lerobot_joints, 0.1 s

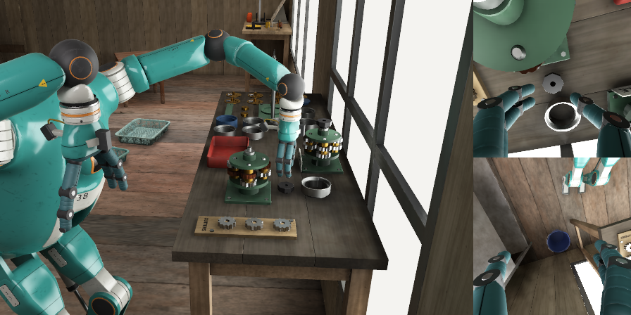R joints 122 98 -64 120 119 -104 -35, 387 -299 247, 1 1 -100, 0 100 1, 126, tips 0 -75 146, 12 74 147, -12 74 147. L joints 127 70 -108 82 -69 74 122, 591 297 81, 0 0 -100, 0 100 0, 54, tips 0 37 145, 12 -35 147, -12 -34 147. Torso joints 386. Base. Camera 841 -865 633, -30 86 -41, 94 33 1
{"right_j1.pos": 121.7, "right_j2.pos": 98.1, "right_j3.pos": -64.0, "right_j4.pos": 120.2, "right_j5.pos": 118.5, "right_j6.pos": -104.1, "right_j7.pos": -34.9, "right_grip.pos": 100, "right_thumb_x.pos": 0.0, "right_thumb_y.pos": -74.9, "right_thumb_z.pos": 145.6, "right_index_x.pos": 11.5, "right_index_y.pos": 73.6, "right_index_z.pos": 146.7, "right_middle_x.pos": -11.5, "right_middle_y.pos": 73.6, "right_middle_z.pos": 146.7, "left_j1.pos": 127.1, "left_j2.pos": 70.1, "left_j3.pos": -107.8, "left_j4.pos": 81.5, "left_j5.pos": -68.7, "left_j6.pos": 74.4, "left_j7.pos": 122.2, "left_grip.pos": 43, "left_thumb_x.pos": 0.0, "left_thumb_y.pos": 36.8, "left_thumb_z.pos": 145.3, "left_index_x.pos": 11.5, "left_index_y.pos": -34.7, "left_index_z.pos": 146.7, "left_middle_x.pos": -11.5, "left_middle_y.pos": -34.3, "left_middle_z.pos": 146.5, "t1.pos": 386.1, "forward.pos": 0.0, "left.pos": 0.0, "turn_left.pos": 0.0}

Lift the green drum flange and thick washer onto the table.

{"right_j1.pos": 121.7, "right_j2.pos": 98.1, "right_j3.pos": -64.1, "right_j4.pos": 120.3, "right_j5.pos": 118.5, "right_j6.pos": -104.0, "right_j7.pos": -34.9, "right_grip.pos": 100, "right_thumb_x.pos": 0.0, "right_thumb_y.pos": -74.9, "right_thumb_z.pos": 145.6, "right_index_x.pos": 11.5, "right_index_y.pos": 73.6, "right_index_z.pos": 146.8, "right_middle_x.pos": -11.5, "right_middle_y.pos": 73.6, "right_middle_z.pos": 146.8, "left_j1.pos": 133.2, "left_j2.pos": 71.8, "left_j3.pos": -107.7, "left_j4.pos": 82.5, "left_j5.pos": -66.6, "left_j6.pos": 80.0, "left_j7.pos": 120.1, "left_grip.pos": 43, "left_thumb_x.pos": 0.0, "left_thumb_y.pos": 36.9, "left_thumb_z.pos": 145.2, "left_index_x.pos": 11.5, "left_index_y.pos": -35.3, "left_index_z.pos": 146.7, "left_middle_x.pos": -11.5, "left_middle_y.pos": -35.7, "left_middle_z.pos": 146.5, "t1.pos": 386.5, "forward.pos": 0.0, "left.pos": -0.1, "turn_left.pos": 0.0}
